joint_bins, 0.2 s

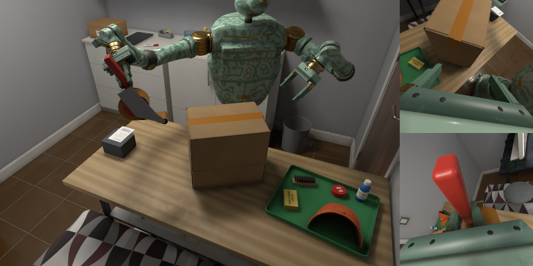R joints 88 57 -27 60 107 -91 31, 633 -531 485, 84 26 -47, 4 -90 -44, 22. L joints 74 38 -42 105 130 -105 11, 487 101 334, 8 -67 -74, -99 -13 1, 110. Torso joints 329. Base. Camera 1526 -332 919, -80 4 -60, 7 100 -2

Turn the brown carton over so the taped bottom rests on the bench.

128 128 128 128 128 128 128 0 128 128 128 128 128 128 128 255 128 142 104 123
